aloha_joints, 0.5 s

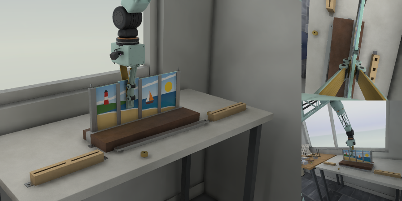R joints -4 52 91 0 37 -86, 887 63 121, 0 0 -100, 100 0 0, 5. Torso joints 219. Base. Camera -198 885 567, 72 -62 -31, -65 -76 1
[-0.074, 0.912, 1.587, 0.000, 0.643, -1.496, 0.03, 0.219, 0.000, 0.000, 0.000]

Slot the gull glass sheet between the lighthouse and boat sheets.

[-0.074, 0.919, 1.589, -0.002, 0.633, -1.494, 0.00, 0.219, 0.000, 0.000, 0.000]
